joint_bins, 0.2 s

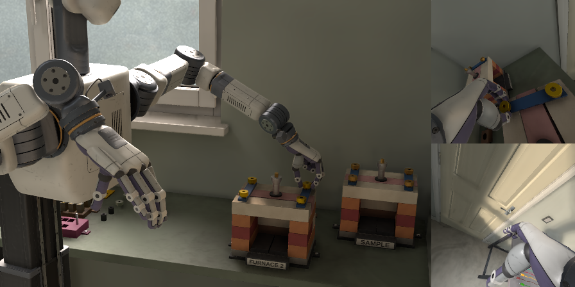R joints 99 89 -65 125 -92 88 -145, 420 -380 492, 0 0 -100, 100 0 0, 96, tips 15 -12 123, 21 106 124, 4 106 125, -13 107 122, -28 104 102. L joints 60 98 -84 103 61 -35 45, 442 579 206, -1 0 -100, -93 -36 1, 20, tips 15 -29 124, 24 -65 125, 6 -64 125, -10 -42 56, -22 -42 51. Torso joints 819. Base. Camera 929 -1181 896, -39 87 -30, 91 41 0

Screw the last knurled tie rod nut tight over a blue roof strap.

128 128 128 128 128 128 128 255 128 128 128 128 128 128 128 128 128 128 128 128 128 128 128 123 128 132 114 196 141 30 14 128 128 128 128 128 128 128 128 128 128 128 128 128 128 128 128 128 128 128
